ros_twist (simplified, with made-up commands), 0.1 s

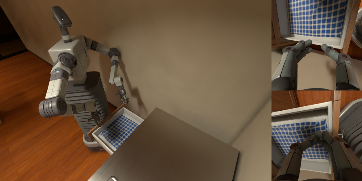R 152 -362 779, 11 -14 -98, -64 75 -18, 0, tips 0 -5 145, 12 4 146, -12 4 146. L 395 -161 841, 15 -45 -88, -65 63 -43, 24, tips 0 21 146, 12 -20 147, -12 -20 146. Camera 480 -1094 1747, 3 77 -63, 99 -8 -6

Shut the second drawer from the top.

right_twist: {linear: {x: -0.098, y: 0.150, z: -0.010}, angular: {x: -0.24, y: -0.20, z: 0.17}}
right_gripper: {position: 0.000}
right_thumb: {thumb_x: 0.000, thumb_y: 0.000, thumb_z: 0.000}
right_index: {index_x: 0.000, index_y: 0.000, index_z: 0.000}
right_middle: {middle_x: 0.000, middle_y: 0.000, middle_z: 0.000}
left_twist: {linear: {x: 0.000, y: 0.000, z: 0.000}, angular: {x: 0.00, y: 0.00, z: 0.00}}
left_gripper: {position: 0.024}
left_thumb: {thumb_x: 0.000, thumb_y: 0.000, thumb_z: 0.000}
left_index: {index_x: 0.000, index_y: 0.000, index_z: 0.000}
left_middle: {middle_x: 0.000, middle_y: 0.000, middle_z: 0.000}
